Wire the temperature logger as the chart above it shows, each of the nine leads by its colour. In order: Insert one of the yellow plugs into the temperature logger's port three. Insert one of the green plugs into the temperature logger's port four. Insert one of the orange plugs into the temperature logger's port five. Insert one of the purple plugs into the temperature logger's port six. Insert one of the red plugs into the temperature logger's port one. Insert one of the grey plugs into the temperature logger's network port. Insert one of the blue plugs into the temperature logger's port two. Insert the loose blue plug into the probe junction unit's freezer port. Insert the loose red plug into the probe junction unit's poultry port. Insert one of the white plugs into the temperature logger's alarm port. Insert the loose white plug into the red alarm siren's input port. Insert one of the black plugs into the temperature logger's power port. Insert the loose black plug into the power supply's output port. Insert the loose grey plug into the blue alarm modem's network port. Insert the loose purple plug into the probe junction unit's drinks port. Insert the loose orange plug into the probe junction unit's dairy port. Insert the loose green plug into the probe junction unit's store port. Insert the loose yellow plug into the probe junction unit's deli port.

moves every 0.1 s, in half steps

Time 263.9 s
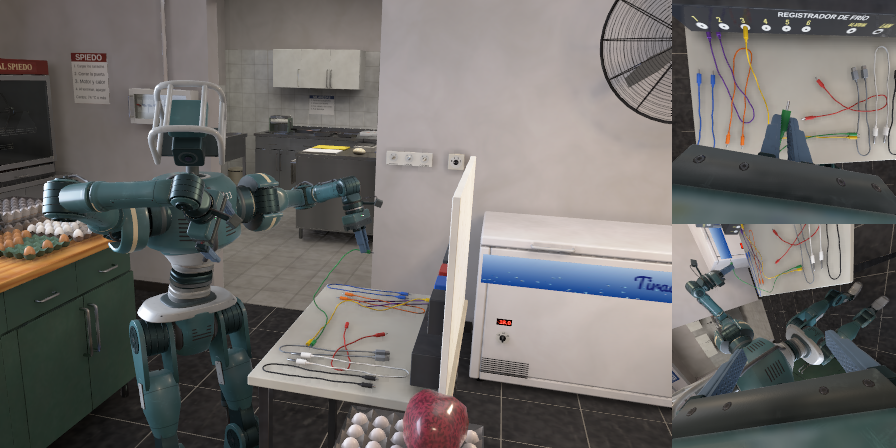C514 R436591583518563576481578440110e355567564 L529638709529594484453500412011e473606779

L576602504501474498500e528494490
L584602495501476498500e552488479
L592604490499478497500e566486468
L595598485499484497500e574488459
L597596482499490497500e580488449
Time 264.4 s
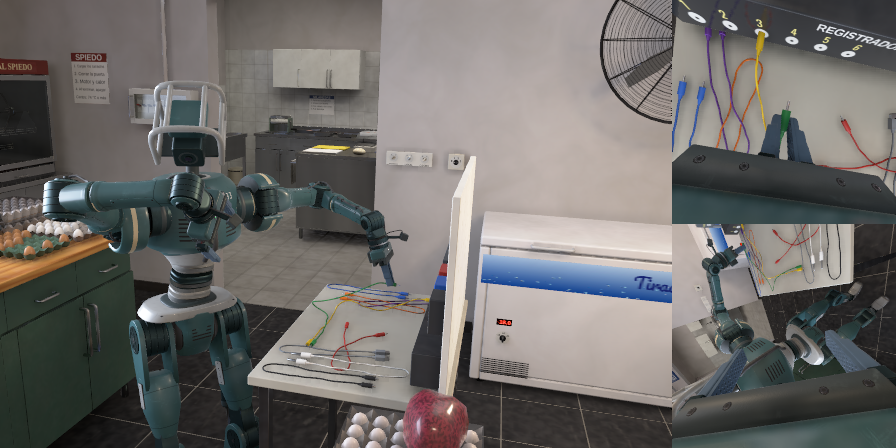C514 R436591583518563576481578440110e355567564 L550663708532594490470500405011e486603773

L600582481499494497500
L598562480
L581540481
L559520483
L535506487
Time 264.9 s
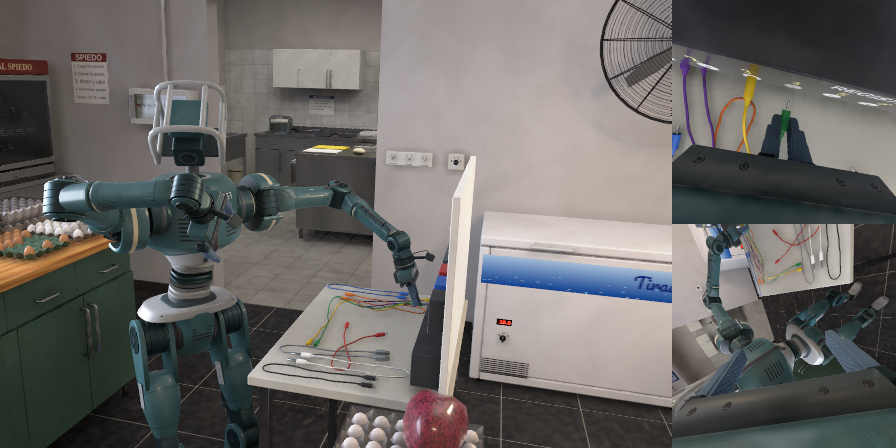C514 R436591583518563576481578440110e355567564 L572678704533594491472500404011e503599758

L517500492
hold
hold
hold
L501500498
L507500497
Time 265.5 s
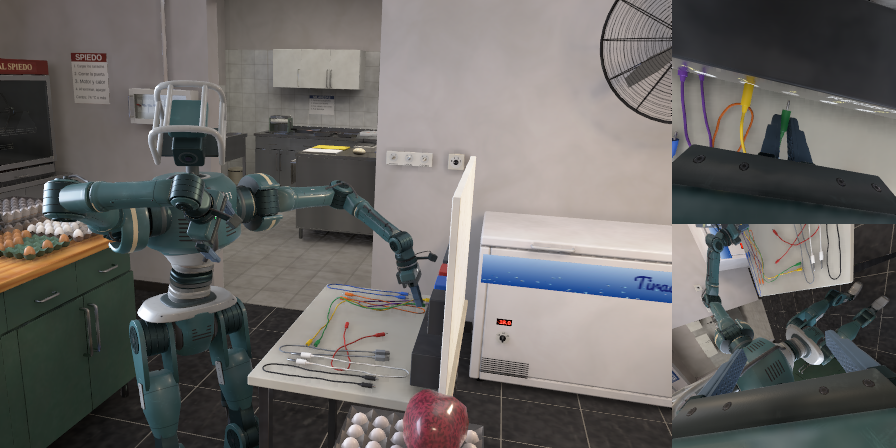C514 R436591583518563576481578440110e355567564 L574678703533594490472500404011e505599757

L509500497
L512500496
L512500496
L512500496
L511500498
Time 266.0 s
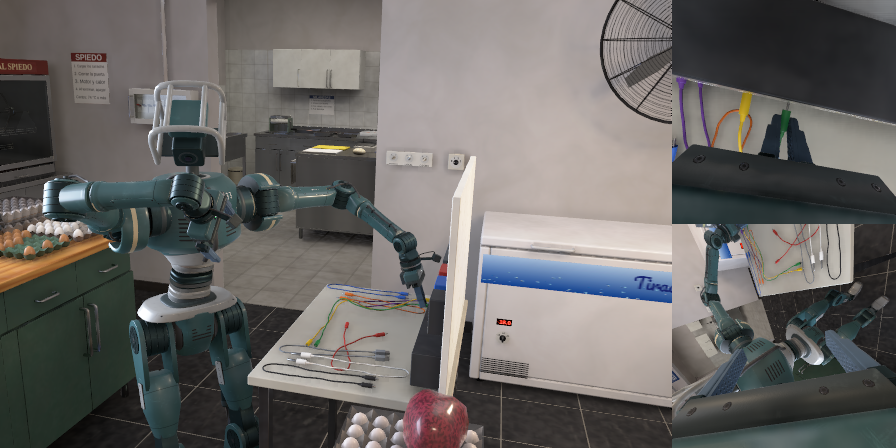C514 R436591583518563576481578440110e355567564 L576678702533594491472500404011e507598754

L512498496
L513498494
L516498494498500496500
L516498494
L519498493497500493500
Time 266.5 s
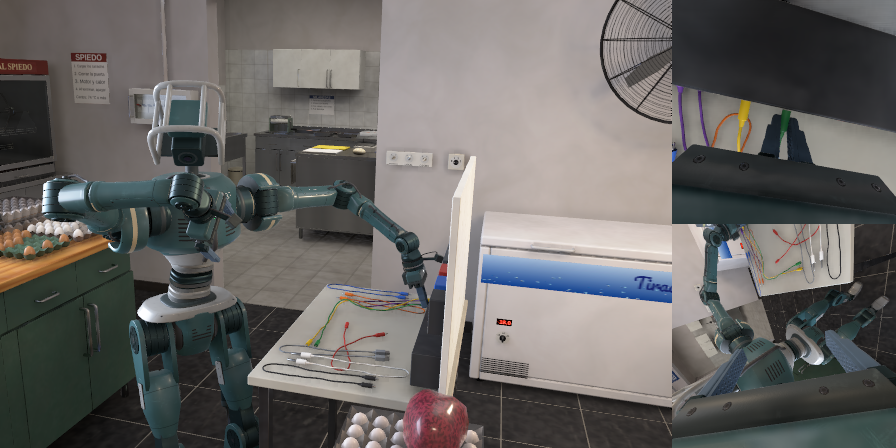C514 R435591584518563576481578440110e355567564 L578678702532594491472500404011e508598753

L524498492
L524498492498502492500
L527498491498502492500
L530496491
L526498493
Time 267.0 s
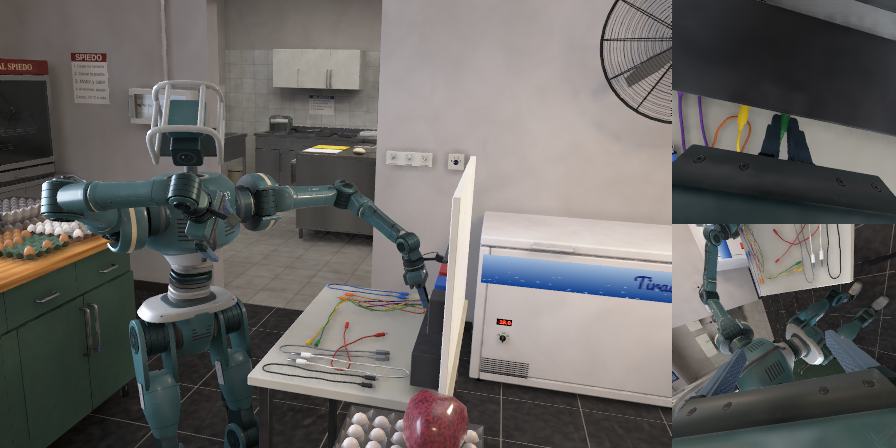C514 R435591584518563576481578440110e355567564 L579679701533594491472500404011e509598751

L520498494497500493500
L516498494498500496500
L510498495499500497500
L507498497500500500500
L505498496
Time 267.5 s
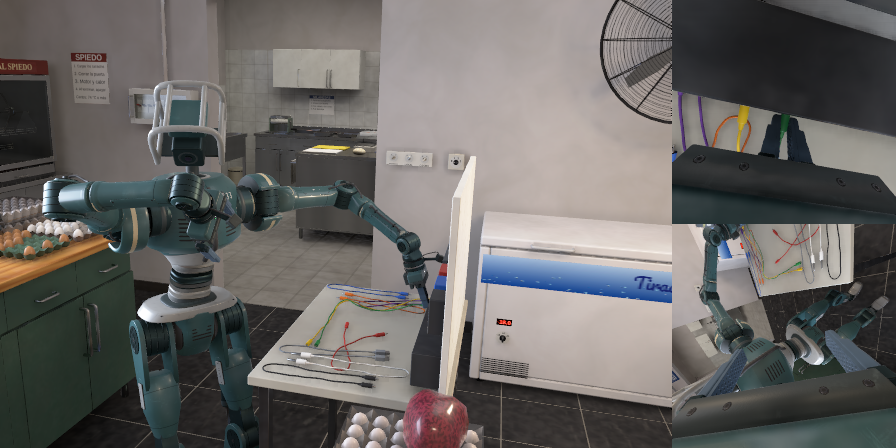C514 R436591583518563576481578440110e355567564 L579679701532594491472500404011e509598752

hold
hold
L500500500500500500500
hold
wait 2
L500500500500500500512
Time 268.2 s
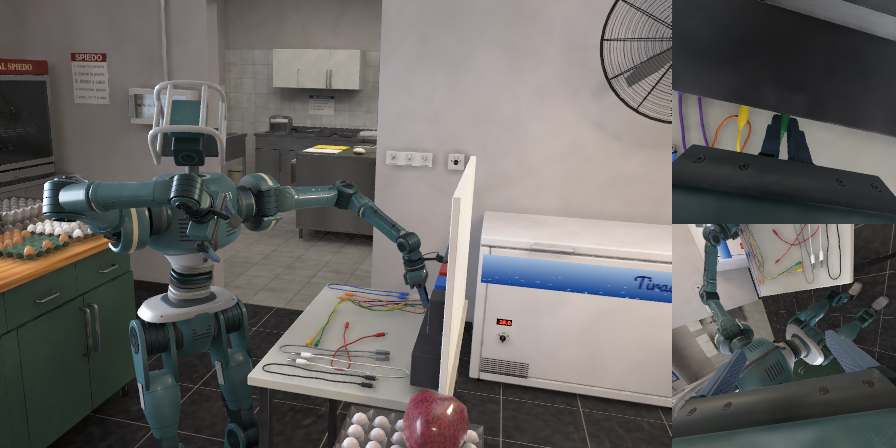C514 R436591583518563576481578440110e355567564 L579679701532594491472500404011e509598752

hold
hold
hold
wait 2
L491482506498498499500
L477462514499492497500
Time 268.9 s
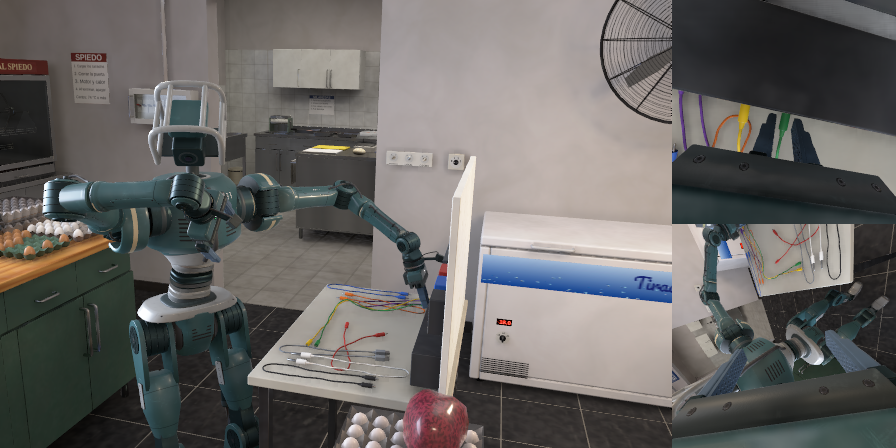C514 R436591583518563576481578440110e355567564 L578677702533594491473500404023e508598753

L457458530498468499500
L445468541500448500500
L463482531500462500500
L487494513500484500500e494492510
Le507484497
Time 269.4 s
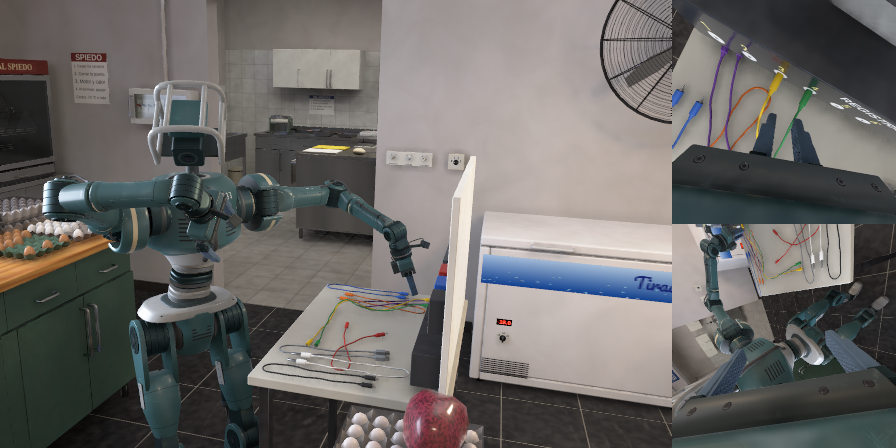C514 R436591583518563576481578440110e355567564 L569670709535594499500499400023e500599762

L500502500502500501500e508482495
Re500500500 Le505482496
hold
Re500502500 Le503486495
L501498498
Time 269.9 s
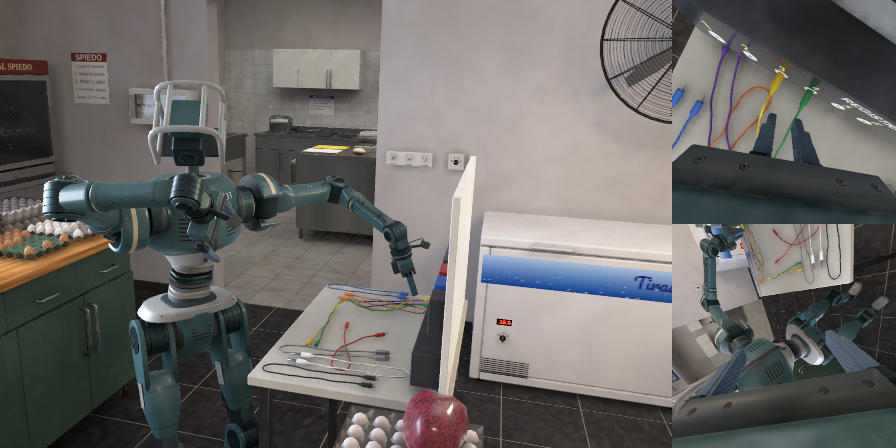C514 R436591583518563576481578440110e355567564 L569670709534594500500500400023e501594761

Re500500500 L500500500e503484495
Le504486493
Le502482494
hold
L500500500e504488493
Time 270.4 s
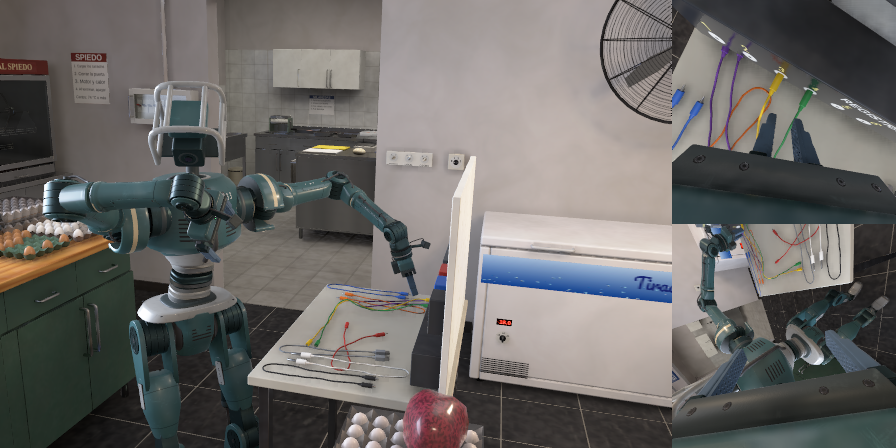C514 R436591583518563576481578440110e355567564 L569671709534594500500500400023e502591760

Le504484493
Le505484492
Le504484493
L500498500e502480494
Le502478494
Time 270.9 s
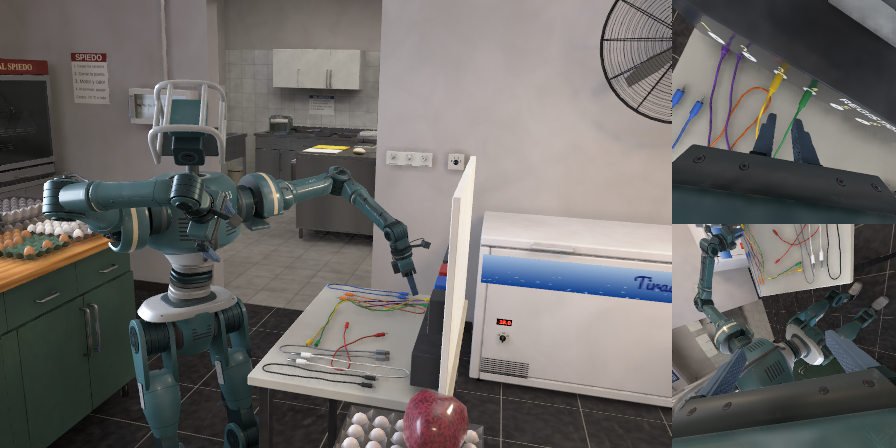C514 R436591583518563576481578440110e355567564 L569670709534594499500499400023e503586758

L500500500e503480492
Le504476491
Le505478489
L500498500501500498500e507478485
L500500500e505474484
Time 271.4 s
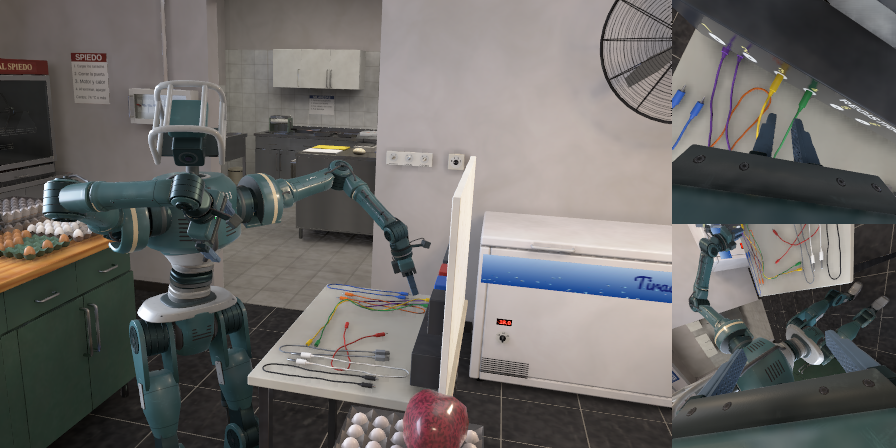C514 R436591583518563576481578440110e355567564 L569670709534594500500500400023e505580755

Le505468482
Le508466477
Le508464472
Le509462468
L501500498e509462463
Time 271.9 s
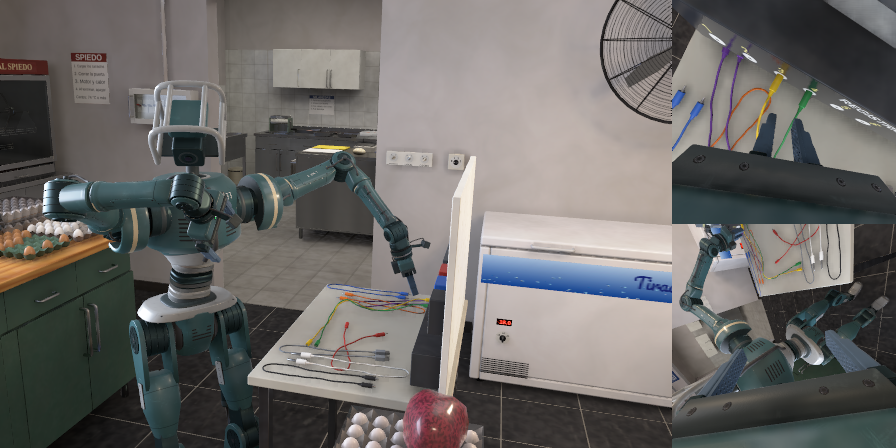C514 R436591583518563576481578440110e355567564 L569670709534594500500500400023e507572748

Le509462460
Le508462455
L497498501e507462452
L481496514500476500500
L461496534500446500500
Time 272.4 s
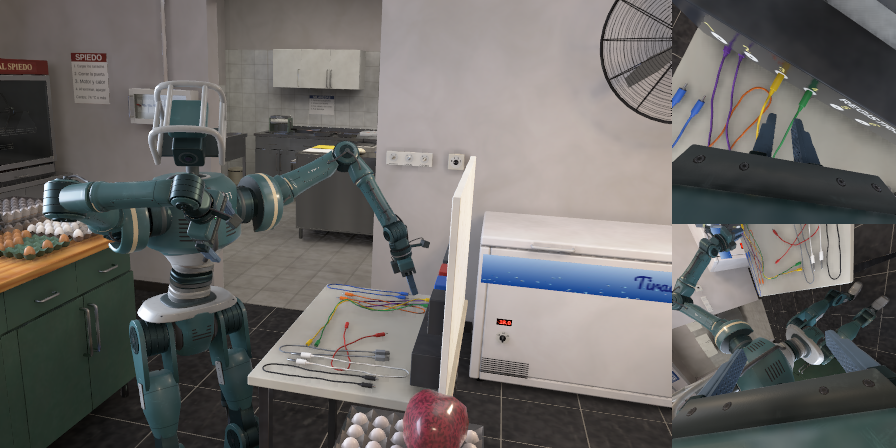C514 R436591583518563576481578440110e355567564 L569670709534594500501500400023e508561737

L452496545498430499500
L452498545498426499500
L454500542500426500500
L455500540500426500500e499486480
L459500538500428500500
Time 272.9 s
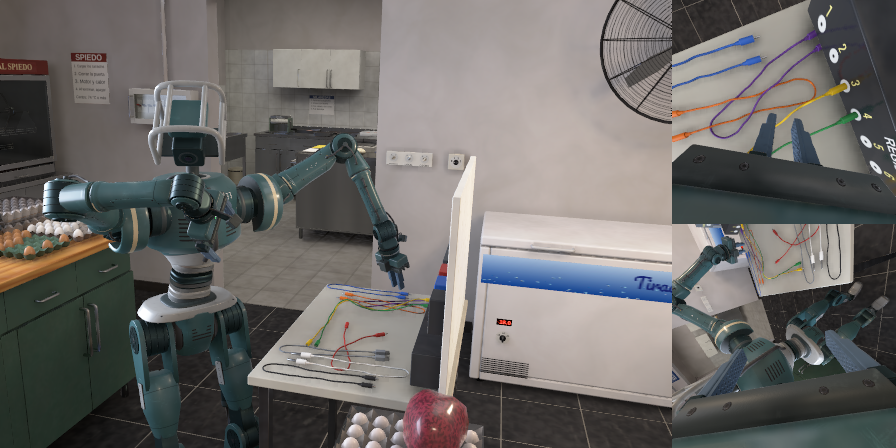C514 R436591583518563576481578440110e355567564 L557670720527594520561499421023e507554730

L457502537500426500500
L457502537500426500500
L460502536500426500500
L460502536500428500500e500500500
L457502537500428500500e499500502
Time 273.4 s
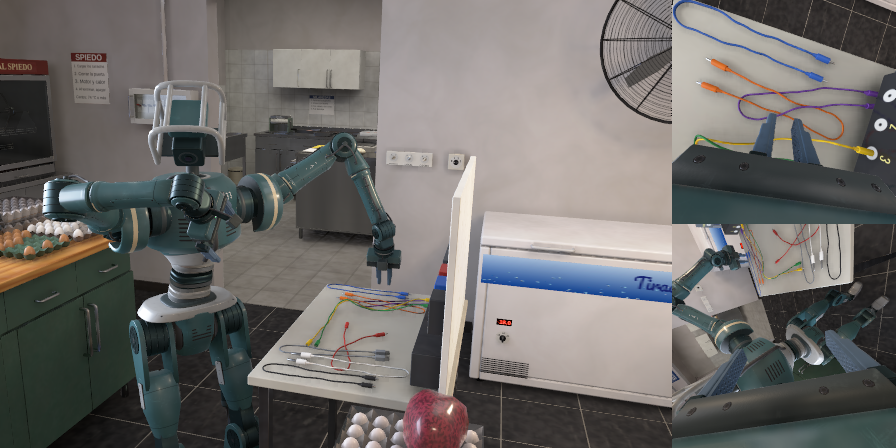C514 R436591583518563576481578440110e355567564 L544670731506594533599499484023e507554730

L457504537500428500500e498498499
L457506537500426500500e500500504
L458504540500428500500e496502514
L454506542500428500500
L450508544500428500500
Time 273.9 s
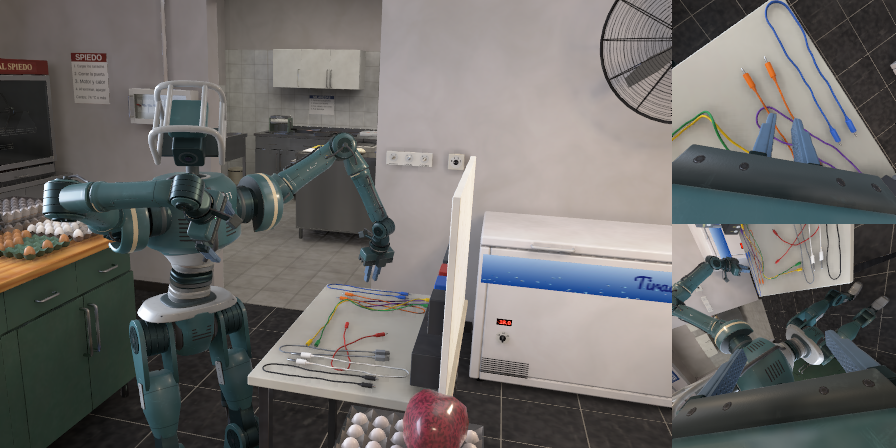C514 R436591583518563576481578440110e355567564 L533672742484594529587500549023e505554733

L446512546500426500500
L444526550500432500500
L443544551500438500500
L456552538500458500500
L474550522
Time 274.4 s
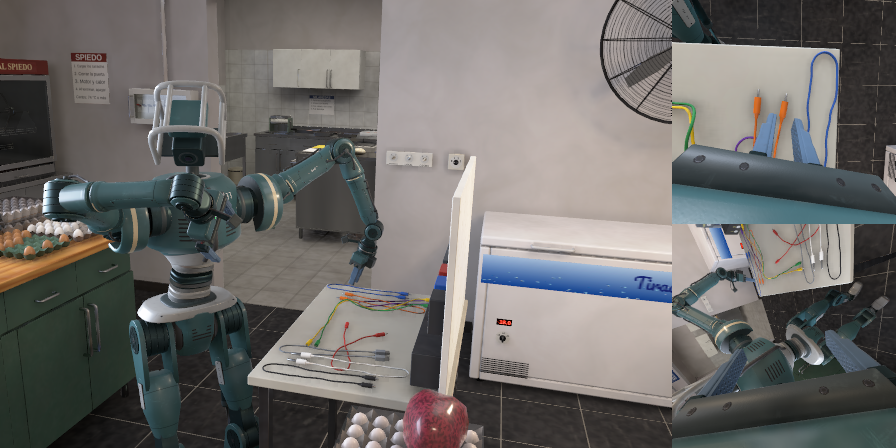C514 R436591583518563576481578440110e355567564 L519680754470594515546500589023e505560742

L492534509
L499516502
hold
L500500500
hold
hold
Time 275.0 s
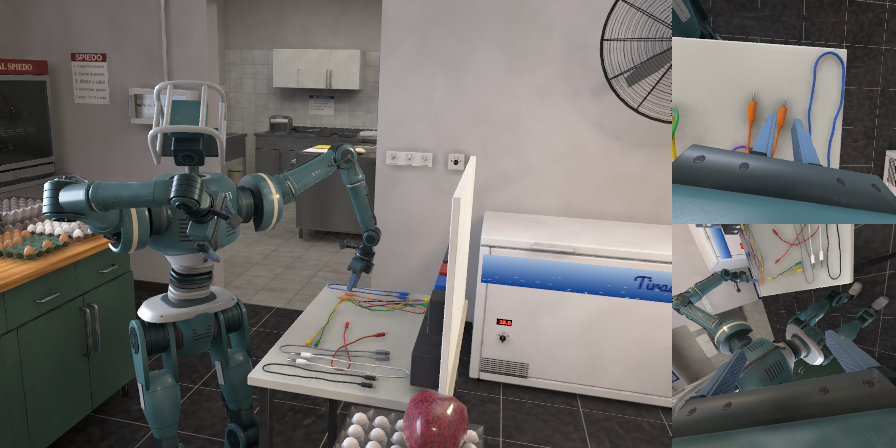C514 R436591583518563576481578440110e355567564 L518685755470594515545500589023e506563743

hold
L501504498502502501500
L500508496501504503500
L500510496501504503500
L502510497
L501510498500502500500
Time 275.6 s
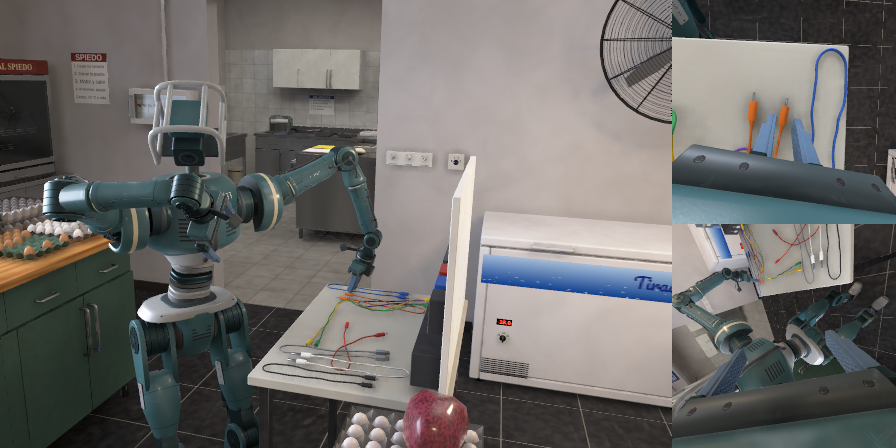C514 R436591583518563576481578440110e355567564 L518687754469594516547500588023e507565743

L500512500
L500512500
L500512500
L500512500
L500512500
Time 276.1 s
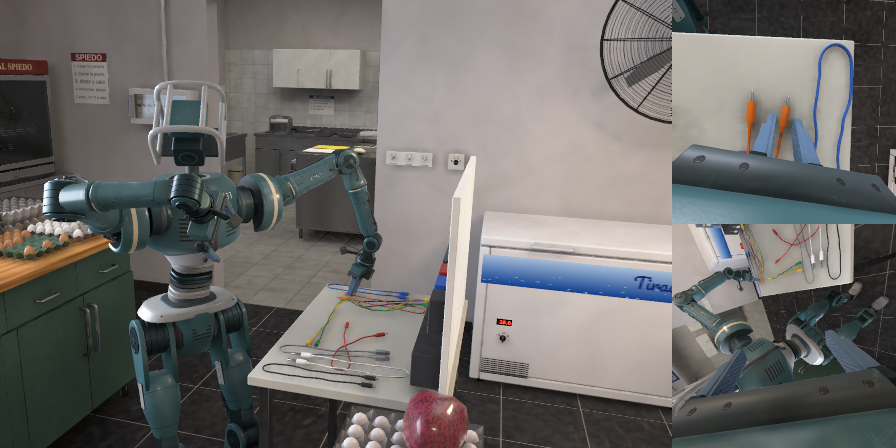C514 R436591583518563576481578440110e355567564 L518690754469594516548500588023e508568743

L500510500
L500512500
L500510500
L500500500
hold
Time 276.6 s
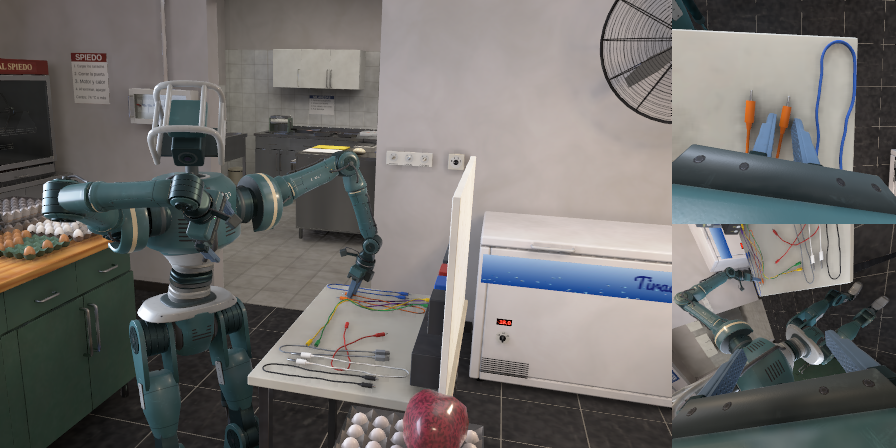C514 R435591583518563576481578440110e355567564 L518691754470594516548500588023e508569744

hold
hold
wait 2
L502500501500500500477
hold
hold
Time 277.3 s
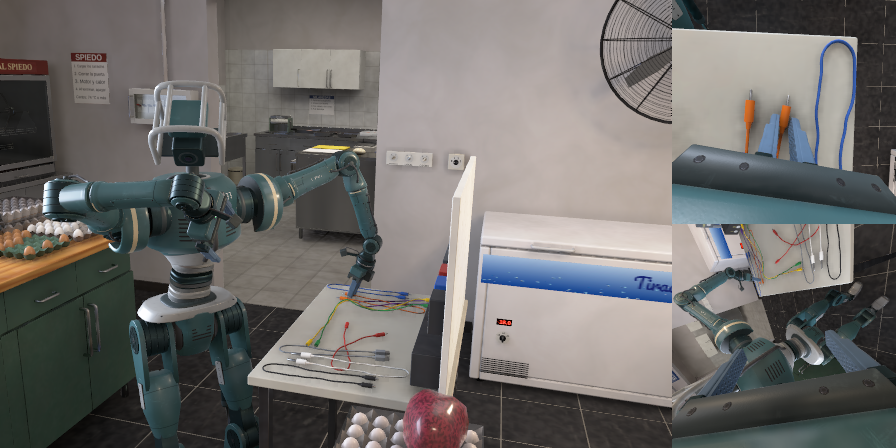C514 R436591583518563576481578440110e355567564 L518691754470594516548500588012e508569744

hold
hold
hold
L498480499
L498456499503502499500
L500422500502510501500
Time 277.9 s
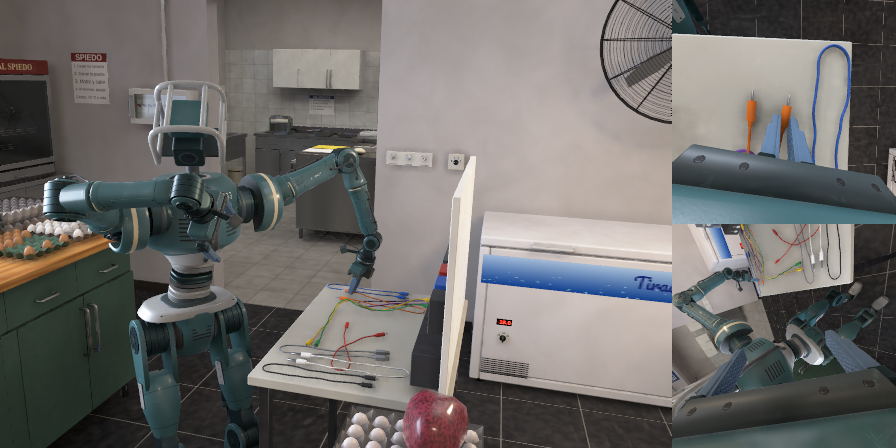C514 R436591583518563576481578440110e355567564 L518687754470594517548500588011e507565742

L499396502501522503500
L501374503501534503500
L502368504502544504500
L505364503504554505500
L506368502504560505500e405424500
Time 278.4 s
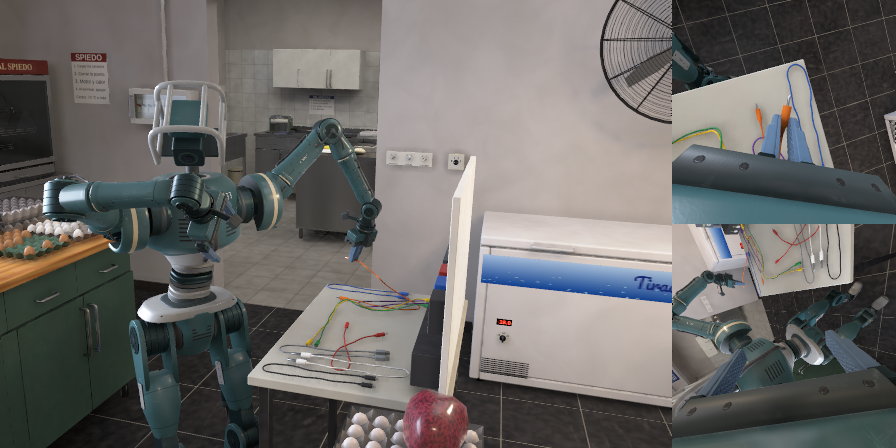C514 R436591583518563576481578440110e355567564 L519658755475593526571499570011e491540736

L509382501502556504500e399450535
L511398502501552503500e399488580
L516402501501554503500e401524610
L523392501502560501500e409552615
L529378500503568502500e426562597
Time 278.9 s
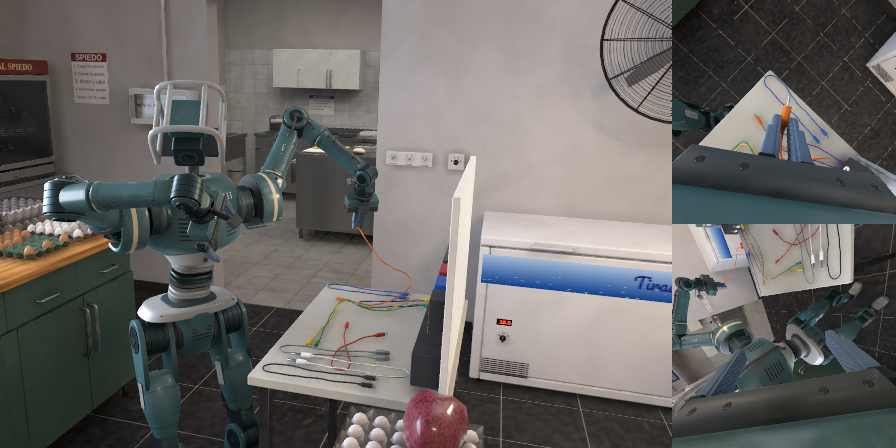C514 R436591583518563576481578440110e355567564 L523625755493592538598500519011e464539757

L531370496509572501500e450556570
L533366493517572499500e474556555
L535362489525572495500e499560547
L533362486530570491500e511554535
L530362483534566484500e503526518
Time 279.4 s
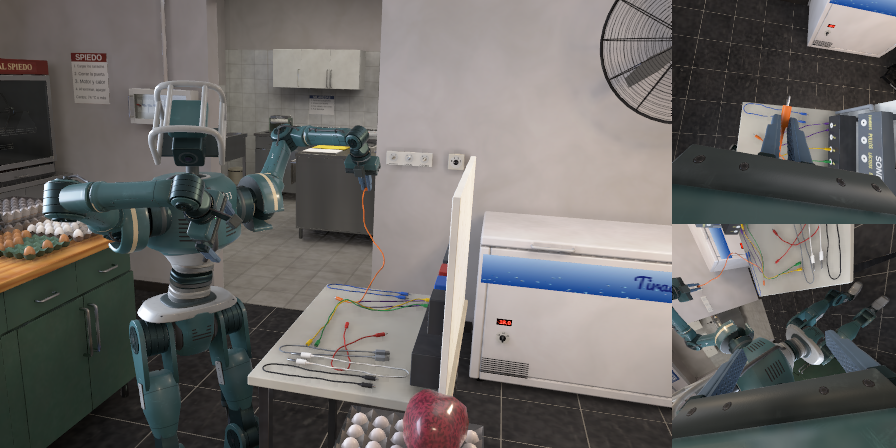C514 R436591583518563576481578440110e355567564 L530589753525584549589500455011e457553771

L527364480534562477500e501518513
L521374478530556476500e496514509
L516396479524546477500e502520511
L513416484517536480500e510522511
L509434487513528484500e506516509
